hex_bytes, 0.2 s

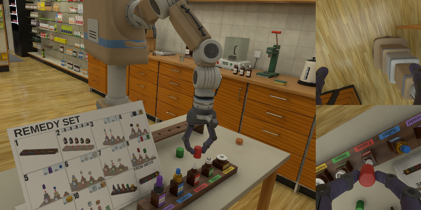R 152 396 727, 1 100 0, -97 1 -24, 19, tips 0 -20 145, 0 16 146. L -46 129 1778, 0 100 0, 47 0 -88, 126, tips 0 75 146, 0 -74 147. Base. Camera 547, 2 33 94, 100 -6 0

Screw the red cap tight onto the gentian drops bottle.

8007FA802800800800F7D8008008008008008008088038028008008000008008008008008008007FB8047FA
